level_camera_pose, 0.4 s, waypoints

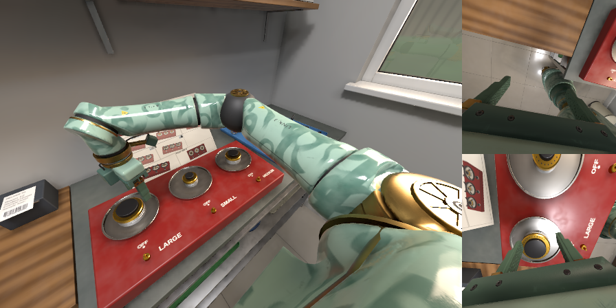R -265 362 270, 0 100 0, 85 0 -52, 66. L -457 236 -96, 0 100 0, 76 0 65, 110. Base. Head -41 40. Camera 519, 0 64 77, 100 0 0
R434590317500600500585500448066 L386559226500600500576500565110 B500500500 E500500

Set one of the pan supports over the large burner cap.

R465587338500600500585500448066
